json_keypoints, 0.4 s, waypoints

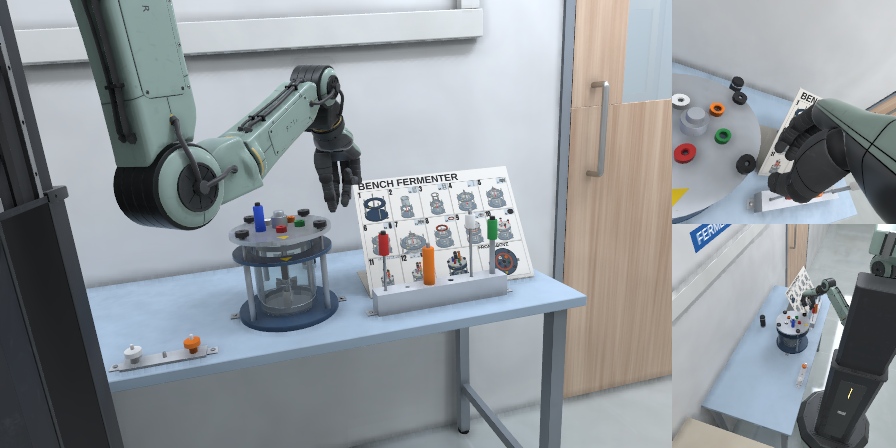R 356 368 260, 0 1 -100, 49 87 0, 29, tips 20 32 149, 30 80 150, 8 80 150, -13 49 80. Base. Camera 195 -532 439, 17 96 -24, 98 -19 -8
{"arm": {"points": [356.5, 367.0, 379.5, 344.2, 346.2, 259.4, 368.3, 389.3, 259.6], "thumb": [19.5, 31.8, 148.7], "index": [30.4, 80.3, 149.6], "middle": [7.9, 80.3, 149.7], "ring": [-13.3, 48.7, 79.8]}, "base": [0.0, 0.0, 0.000]}

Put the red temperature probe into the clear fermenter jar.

{"arm": {"points": [447.5, 338.2, 351.6, 435.4, 316.6, 231.6, 459.9, 359.5, 231.6], "thumb": [19.6, 31.9, 148.7], "index": [30.6, 80.3, 149.5], "ring": [-13.3, 48.7, 79.5]}}
